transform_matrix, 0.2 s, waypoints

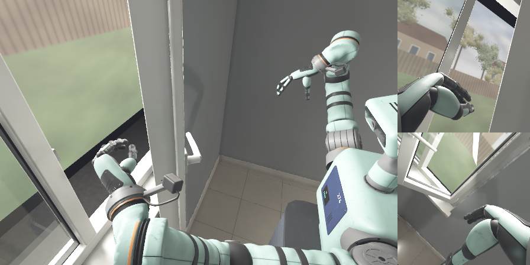R 254 -236 1499, 0 0 -100, 100 0 0, 81, tips 13 -10 103, 18 89 104, 3 90 105. L 585 284 1549, 30 -93 -20, -89 -20 -41, 4, tips 13 -31 104, 18 -48 105, 4 -47 105. Camera 347 524 1815, 27 -76 -59, -93 -35 3
right matrix: 0.000 1.000 -0.002 0.254 1.000 0.000 0.000 -0.236 0.000 -0.002 -1.000 1.499; gripper: 0.081; thumb: 0.013 -0.010 0.103; index: 0.018 0.089 0.104; middle: 0.003 0.090 0.105
left matrix: -0.344 -0.890 0.300 0.585 -0.303 -0.198 -0.932 0.284 0.889 -0.412 -0.201 1.549; gripper: 0.004; thumb: 0.013 -0.031 0.104; index: 0.018 -0.048 0.105; middle: 0.004 -0.047 0.105

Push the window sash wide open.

right matrix: 0.001 1.000 -0.002 0.254 1.000 -0.001 -0.001 -0.237 -0.001 -0.002 -1.000 1.499
left matrix: -0.342 -0.921 0.187 0.603 -0.176 -0.133 -0.975 0.262 0.923 -0.366 -0.117 1.548; middle: 0.003 -0.047 0.105
